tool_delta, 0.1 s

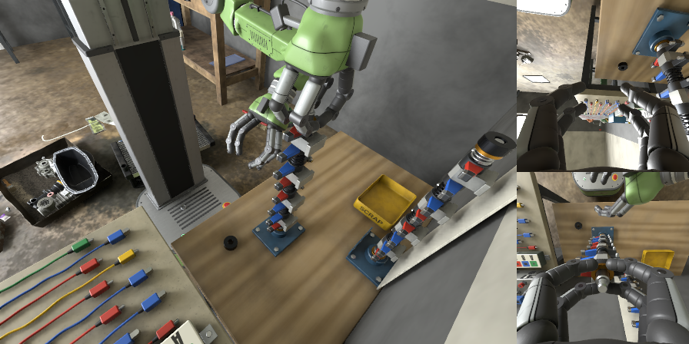R 85 217 292, 1 100 0, 74 0 67, 9, tips 19 -13 130, 18 12 131, -18 8 129, -18 -9 130. L -7 395 396, -45 74 -50, 74 0 -67, 50, tips 19 33 147, 18 -33 147, -18 -33 147, -18 33 147. Base. Camera 1285, 4 75 66, 100 -5 0

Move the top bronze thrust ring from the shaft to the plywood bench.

R500500494500501500491t500503498i500493496m500498499r500503499 L500500500500500500499t500500500i500500500m500500500r500500500 B500500500
